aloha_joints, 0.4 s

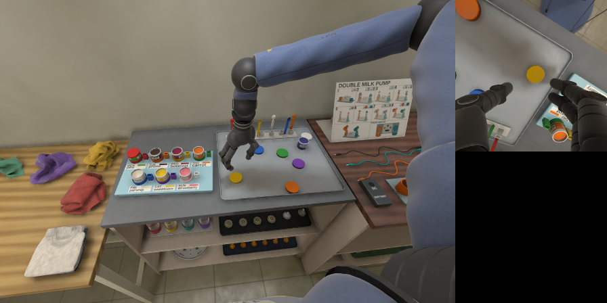R joints 106 43 -116 122 -70 2 62, 636 -210 114, 0 2 -100, -25 97 2, 70, tips 0 -47 177, 15 46 178, -15 46 178. Torso joints 764. Base. Head -15 46. Camera 135 -27 720, 67 -18 -72, -26 -97 0
[1.845, 0.755, -2.023, 2.129, -1.223, 0.030, 1.081, 0.46, 0.000, -0.047, 0.177, 0.015, 0.046, 0.178, -0.015, 0.046, 0.178, 0.764, 0.000, 0.000, 0.000, -0.265, 0.803]

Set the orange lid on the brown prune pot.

[1.875, 0.951, -2.061, 2.237, -1.262, -0.008, 1.217, 0.47, 0.000, -0.047, 0.177, 0.015, 0.046, 0.178, -0.015, 0.046, 0.179, 0.764, 0.000, 0.000, 0.000, -0.265, 0.803]
